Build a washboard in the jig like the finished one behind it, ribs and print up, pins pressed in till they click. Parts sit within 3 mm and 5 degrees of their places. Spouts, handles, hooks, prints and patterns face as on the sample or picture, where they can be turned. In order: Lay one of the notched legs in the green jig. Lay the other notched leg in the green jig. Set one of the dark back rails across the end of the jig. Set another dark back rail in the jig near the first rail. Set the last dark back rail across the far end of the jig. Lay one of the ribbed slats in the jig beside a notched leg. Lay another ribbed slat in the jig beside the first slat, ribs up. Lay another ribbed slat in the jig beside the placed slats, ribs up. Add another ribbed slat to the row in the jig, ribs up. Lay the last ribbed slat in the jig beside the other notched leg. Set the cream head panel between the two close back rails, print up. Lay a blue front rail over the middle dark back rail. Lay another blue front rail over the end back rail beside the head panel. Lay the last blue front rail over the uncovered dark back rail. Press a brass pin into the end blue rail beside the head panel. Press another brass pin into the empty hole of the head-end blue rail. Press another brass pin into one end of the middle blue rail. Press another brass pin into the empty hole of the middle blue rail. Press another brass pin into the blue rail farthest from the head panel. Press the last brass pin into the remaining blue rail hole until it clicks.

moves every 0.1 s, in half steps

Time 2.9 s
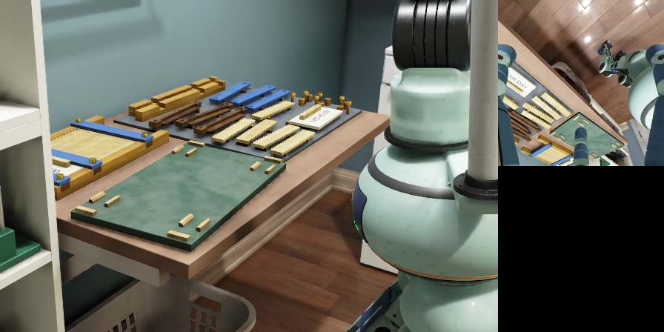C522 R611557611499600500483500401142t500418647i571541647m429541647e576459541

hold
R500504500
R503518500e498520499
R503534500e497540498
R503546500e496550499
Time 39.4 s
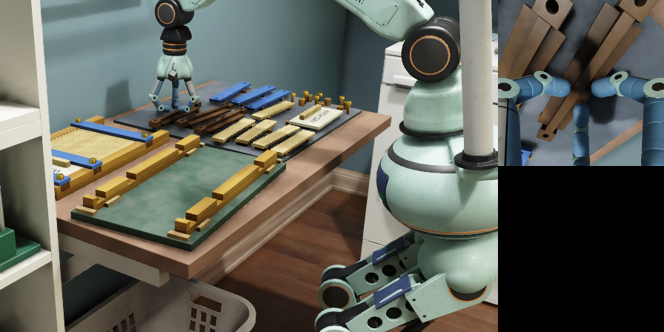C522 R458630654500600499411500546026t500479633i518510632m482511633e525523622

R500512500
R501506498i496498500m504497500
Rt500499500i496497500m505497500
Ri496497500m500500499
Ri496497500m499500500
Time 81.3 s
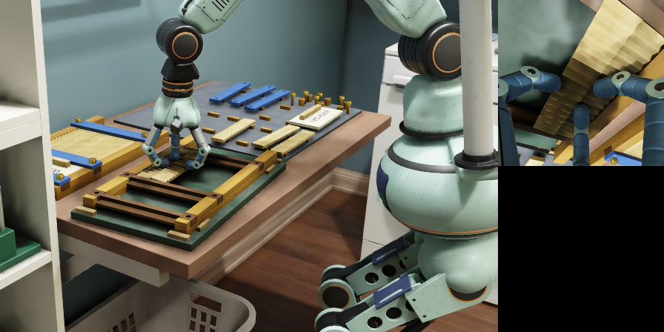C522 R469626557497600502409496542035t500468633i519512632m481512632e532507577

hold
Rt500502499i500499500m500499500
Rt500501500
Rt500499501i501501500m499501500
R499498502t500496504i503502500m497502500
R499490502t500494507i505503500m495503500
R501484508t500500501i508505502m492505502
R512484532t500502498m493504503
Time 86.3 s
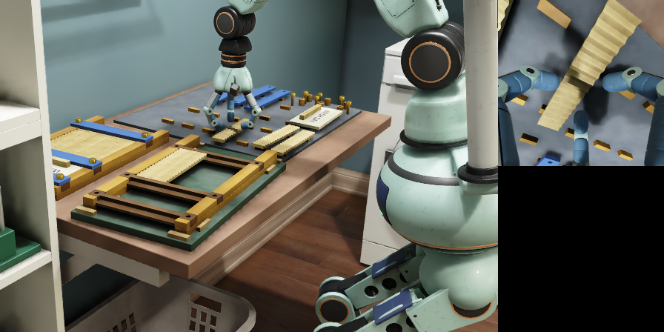C522 R495630629500600500411500545051t500466634i528517634m471517634e540499600

R500514500
hold
hold
Rt500507498i495497498m505497498
R500502500t500512498i490494498m510494498
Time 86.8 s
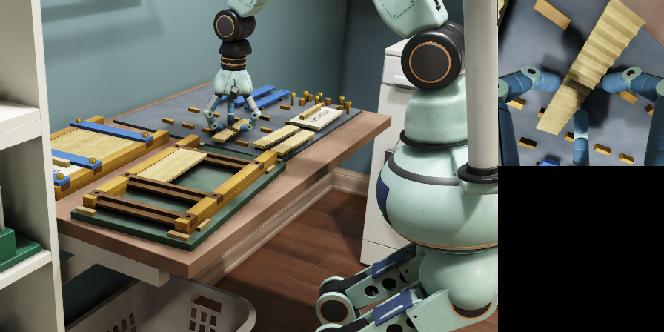C522 R495631629500600500411500545045t500470634i526516633m473516633e539500601

hold
Rt500499499i500499499m501499499
Rt500499498i502498498m499498498
Rm497498498
R500502500t500506498i498496499m502496499
Rt500506499
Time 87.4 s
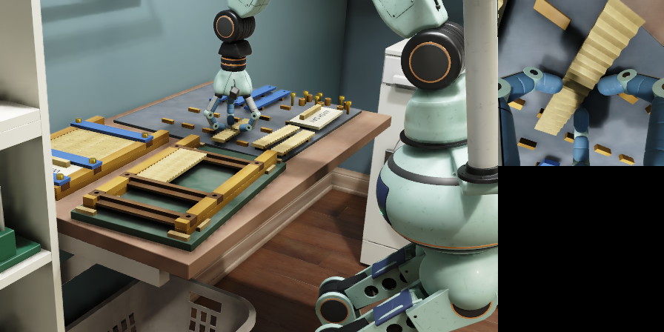C522 R495631629500600500411500545040t500471633i524514632m476514632e539500601

hold
hold
Rm501496499
hold
hold
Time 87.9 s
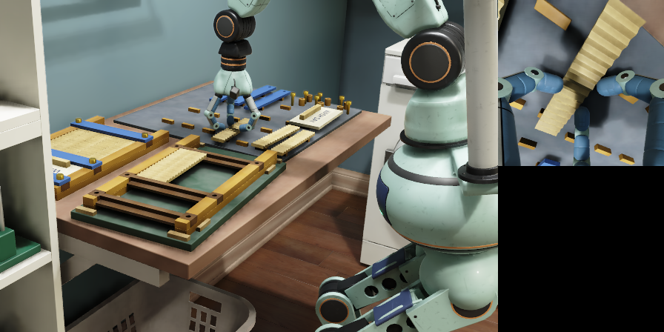C522 R495631629500600499411501545039t500471633i522514632m478514633e539500601

R498488499
R497472493
R493458471
R487454442502500501500
R480464413
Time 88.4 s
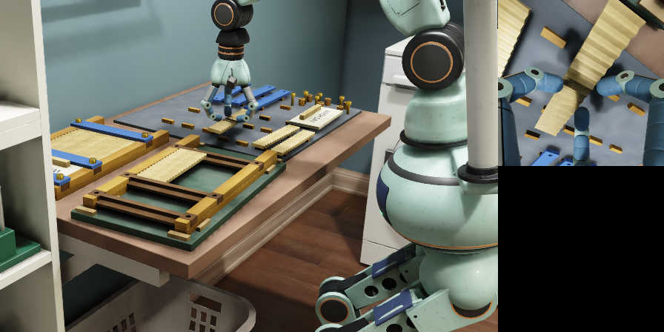C522 R493622620500600500411500545039t500471634i522514632m478514633e543496595

R475480392500498503500
R473492384
R473498381500498503500
R473500381
R473500384499500502500
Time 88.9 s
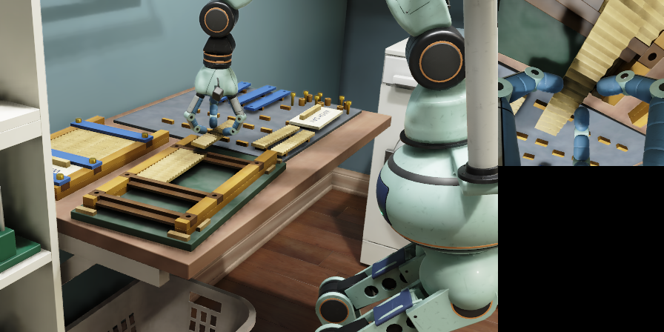C522 R486621589498600502410497544039t500471634i522514632m478514633e544493583

R473500381498500503500
R473500384499498504500
R476502388
R477504396
R482506414499500502500
